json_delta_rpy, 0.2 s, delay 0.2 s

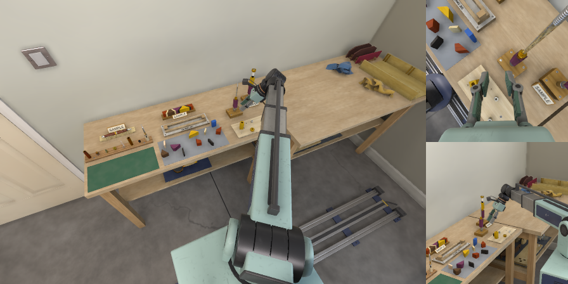R 696 -320 117, 33 45 -83, 81 -58 0, 34. Camera 24 141 838, 56 -23 -80, -39 -92 0

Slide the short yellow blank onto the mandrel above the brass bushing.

{"arm": {"position": {"x": -16.1, "y": 7.3, "z": -7.9}, "rotation": {"roll": 0.1, "pitch": 0.0, "yaw": 3.8}}}
